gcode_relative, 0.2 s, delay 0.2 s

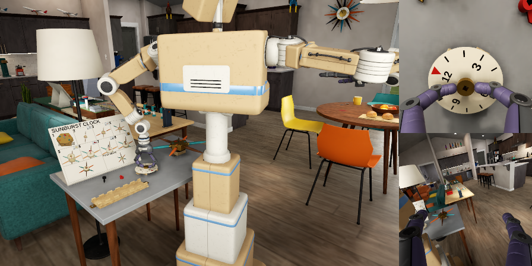R 234 -452 494, 54 83 -14, 79 -56 -27, 126, tips 0 -74 146, 0 74 147. L 23 417 13, 0 0 -100, -17 99 0, 26, tips 0 22 130, 0 -21 130. Base. Camera -1069 -385 637, 87 38 -31, 40 -92 -2

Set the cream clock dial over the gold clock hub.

T2 G91 G1 X-0.4 Y0.9 Z0.5 A0.0 B0.0 C0.0 S8.3
T2 M100 (thumb) 0.0 -3.6 -1.2
T2 M100 (index) 0.0 6.2 -2.2
